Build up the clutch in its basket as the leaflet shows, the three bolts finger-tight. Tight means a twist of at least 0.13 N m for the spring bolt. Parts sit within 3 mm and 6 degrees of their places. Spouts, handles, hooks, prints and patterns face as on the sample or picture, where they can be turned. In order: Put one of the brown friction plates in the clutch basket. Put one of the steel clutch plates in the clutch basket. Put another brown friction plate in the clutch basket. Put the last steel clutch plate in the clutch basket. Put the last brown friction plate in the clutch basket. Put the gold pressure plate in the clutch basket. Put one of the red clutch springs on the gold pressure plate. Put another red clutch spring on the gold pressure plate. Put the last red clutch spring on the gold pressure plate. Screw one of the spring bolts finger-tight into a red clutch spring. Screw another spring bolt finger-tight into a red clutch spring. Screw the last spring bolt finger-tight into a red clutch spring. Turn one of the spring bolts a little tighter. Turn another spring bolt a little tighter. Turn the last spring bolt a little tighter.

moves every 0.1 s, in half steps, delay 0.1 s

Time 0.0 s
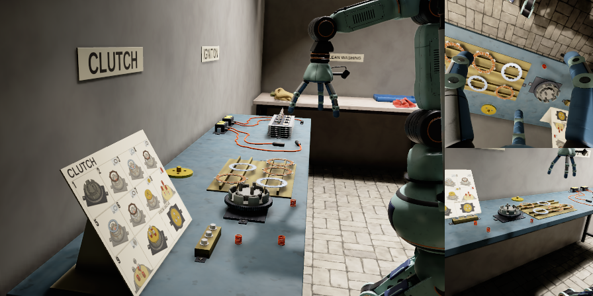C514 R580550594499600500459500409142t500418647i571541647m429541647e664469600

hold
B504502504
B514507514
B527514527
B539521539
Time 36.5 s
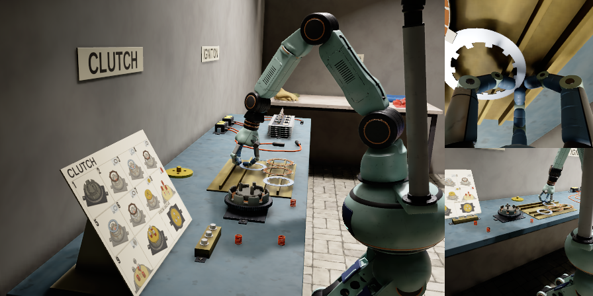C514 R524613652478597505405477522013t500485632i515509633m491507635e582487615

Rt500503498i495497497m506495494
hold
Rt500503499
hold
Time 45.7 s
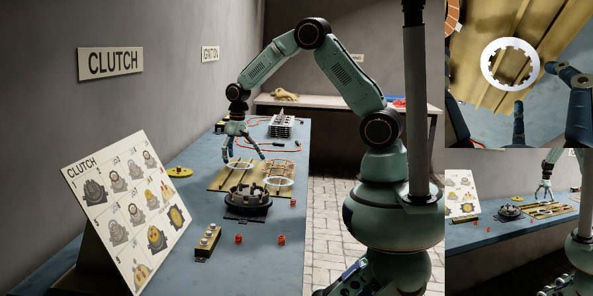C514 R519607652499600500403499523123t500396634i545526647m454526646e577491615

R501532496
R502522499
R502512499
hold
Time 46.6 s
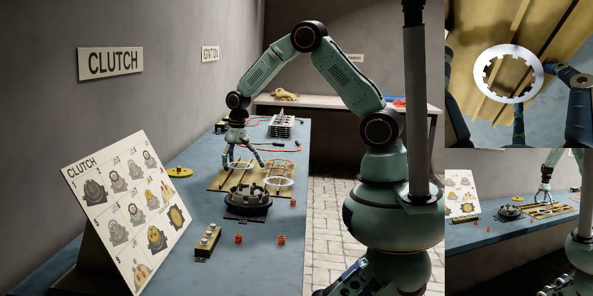C514 R519613651499600500403499524112t500405639i542524647m458524647e574493616

Rt500523504i496498500m504498500
Rt500503501i497498499
Ri496497499m504498500
Rt500503500i492495499m508496499
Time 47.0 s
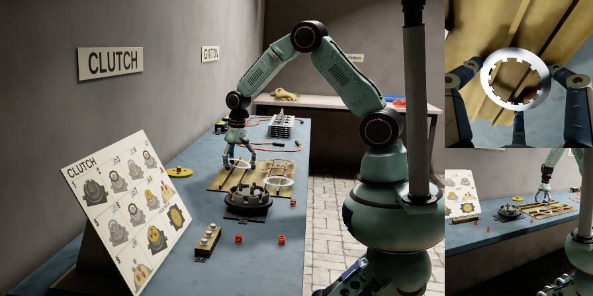C514 R519613651499600500403499524087t500432647i537522647m463522647e574493616

Rt500506500i496498499m505497499
Rt500508500i493496499m507495499
Rt500506500i493496499m507495499
Ri494496500
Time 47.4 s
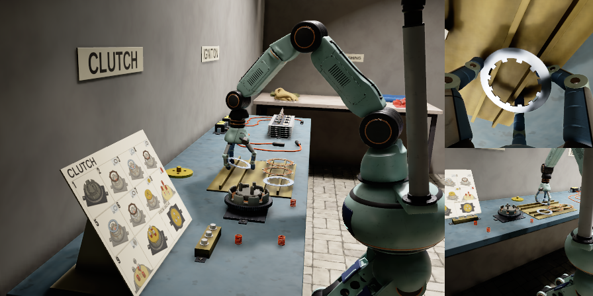C514 R519613651499600500403499524077t500435646i532519646m467520646e574493616

R500492500
R500478500
R502468500m502496500
R502466500t500505500i505502500m495502500
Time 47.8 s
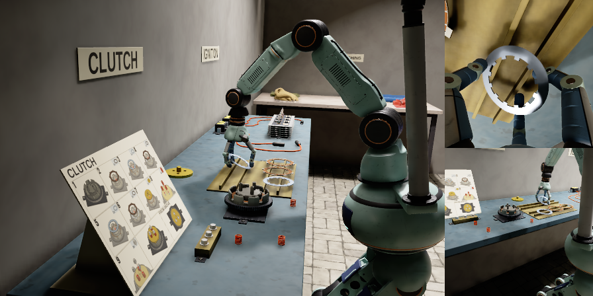C514 R519610651499600500403499524067t500439647i527516646m472517645e575493616

R500472500
Rt500504500
Rt500512500i506504501m494504501
Rt500513500
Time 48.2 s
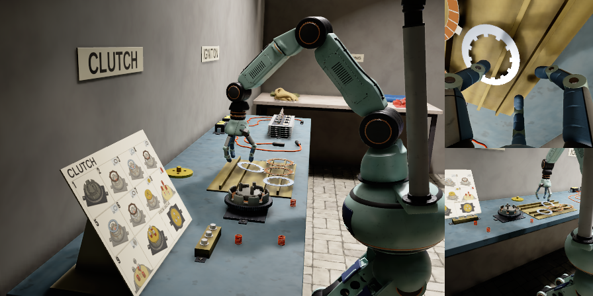C514 R519605651499600500403499524071t500444647i532518646m468519646e577490615

R500500500t500512500
Rt500500499i498499500m503498500
Rt500497500i497498499m503498499
Rt500495500i500500499m500500499
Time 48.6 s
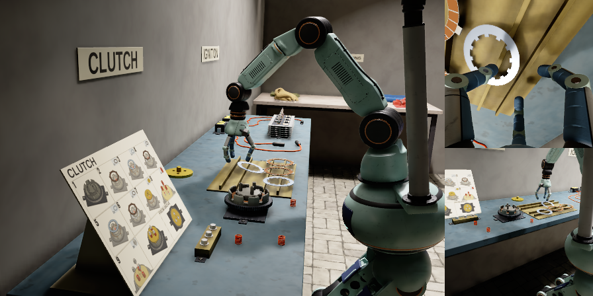C514 R519605651499600500403499524068t500454646i535520647m465520647e577490615

Rt500496500i507504500m493504500
Rt500495500i512507500m488507500
Rm490506501
hold
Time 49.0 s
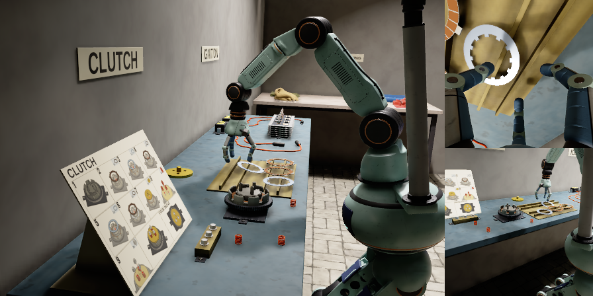C514 R519605651499600500403499524082t500449646i541524646m459524646e577490615

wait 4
Rt500498501i502501501m498501500
Rt500491502i508504502m492504501
Rt500483502i517509502m483510501
Rt500478500i521512500m478513500
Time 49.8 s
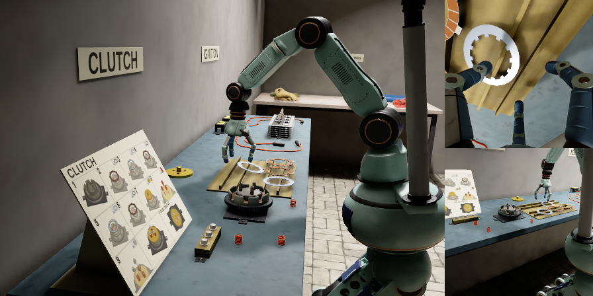C514 R519605651499600500403499524094t500444647i548528647m453527647e577490615

Rt500481499i518511499m481511499
Rt500488498m489506498
Rt500492499
Rt500497499
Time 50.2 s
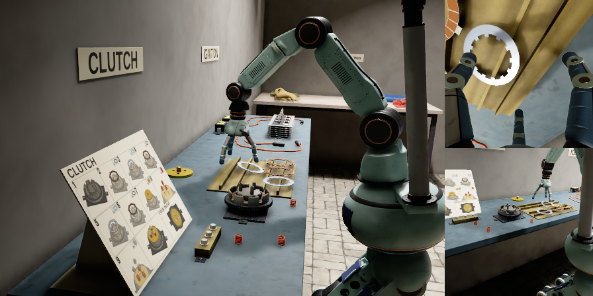C514 R519605651499600500403499524142t500421647i570540647m430541647e577490615

hold
R504498501501504504500t500513500i490494500m510494500
R509498504501512513500
R515498506500518518500t500511500m510494500
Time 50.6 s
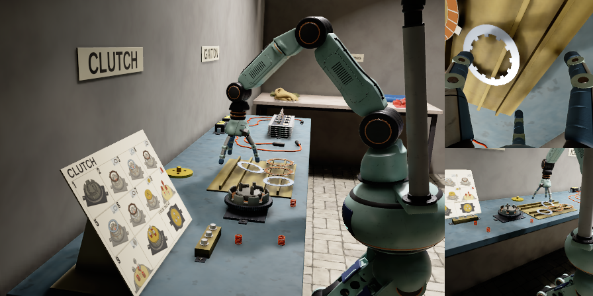C514 R520605651498600501403498525142t500420647i569540648m431540647e578490614

R517498506500520518500t500507500i493496499m509495500
R517496506502520519500t500506499i492495499m510495499
R514498503502518517500i491495500m510495500
R512498503503514513500t500506500i491494500m510494500
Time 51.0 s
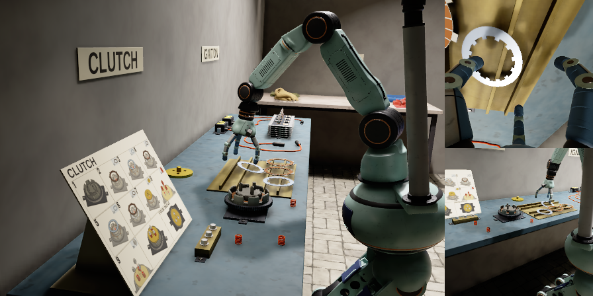C514 R522605652484599502409484539114t500434647i557533647m445532647e584485613

R508500502502510511500t500507500i490494500m511494500
R506500501503508507500t500508500i490494500m510494500
R504500501501504502500t500508500i490495500m510494498
R500500500t500508500i490494496m510494493
